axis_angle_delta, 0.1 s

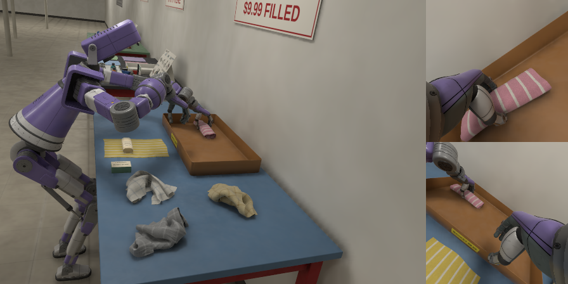R 480 -232 171, -2 7 -100, 99 10 -1, 39, tips 15 20 124, 21 74 126, 4 74 125, -13 74 122. L 730 35 32, 10 -4 -99, -99 5 -10, 49, tips 16 -14 124, 21 -79 125, 4 -78 125, -13 -78 122. Base. Camera 29 -1693 694, 38 85 -37, 92 -36 12

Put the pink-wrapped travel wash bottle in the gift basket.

right position: 0.0 0.0 0.0; gripper: 3.9; thumb: 0.0 0.0 0.0; index: 0.0 0.0 0.0; middle: 0.0 0.0 0.0; ring: 0.0 0.0 0.0
left position: -0.1 0.1 -0.4; rotation: 0.00 1.00 -0.01 2.4; gripper: 3.4; thumb: 0.1 -1.8 -0.3; index: 0.0 1.0 -0.1; middle: 0.0 0.5 -0.1; ring: 0.0 0.2 0.0
base: 0.0 0.0 0.0
